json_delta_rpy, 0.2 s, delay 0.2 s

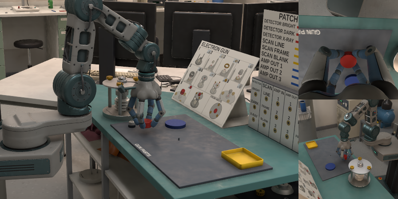R 472 153 50, 0 0 -100, 47 88 0, 39, tips 0 -29 156, 29 0 157, 0 29 157, -29 0 157. Base. Camera 217 -1446 625, 16 94 -29, 99 -16 2

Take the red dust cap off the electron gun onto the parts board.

{"arm": {"position": {"x": 0.3, "y": 0.6, "z": -4.3}, "grip": 0.15}}
